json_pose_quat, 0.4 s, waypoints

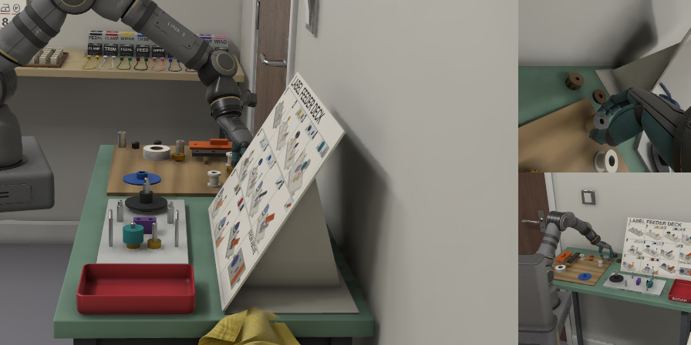R 517 -234 39, 0 0 -100, 9 -100 0, 25, tips 12 20 104, 20 57 105, 5 58 105. Base. Camera -42 -1750 541, 35 89 -29, 93 -35 5
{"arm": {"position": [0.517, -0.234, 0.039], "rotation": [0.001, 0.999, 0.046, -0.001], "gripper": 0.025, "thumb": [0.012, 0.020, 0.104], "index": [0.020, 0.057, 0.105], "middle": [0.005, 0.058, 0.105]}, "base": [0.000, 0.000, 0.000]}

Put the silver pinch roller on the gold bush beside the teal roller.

{"arm": {"position": [0.463, -0.262, 0.087], "gripper": 0.010, "thumb": [0.013, 0.031, 0.102], "index": [0.019, 0.053, 0.104], "middle": [0.005, 0.054, 0.103]}}
